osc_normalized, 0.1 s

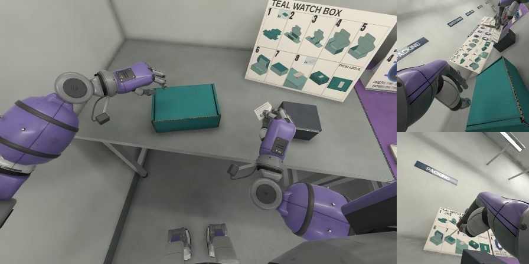R 360 -233 1005, 90 -21 -39, 29 -38 88, 0, tips 12 43 123, 20 47 124, 3 49 125, -12 47 122. L 496 85 1005, 44 -35 -83, -25 84 -49, 21, tips 15 -28 124, 24 -64 125, 6 -64 125, -10 -40 66. Base. Head -6 60. Camera 101 -7 1390, 50 -5 -87, -10 -99 0

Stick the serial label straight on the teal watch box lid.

[0.038, 0.068, 0.009, 0.062, -0.008, -0.016, 1.00, 0.008, 0.007, -0.004, 0.000, 0.000, 0.000, 0.002, -0.006, -0.003, 0.000, 0.000, 0.000, 0.018, -0.028, -0.002, 0.046, 0.025, -0.032, 0.65, 0.000, 0.000, 0.000, 0.000, 0.000, 0.000, 0.000, 0.000, 0.000, 0.000, 0.000, 0.000, 0.000, 0.000, 0.000, 0.000, 0.000]
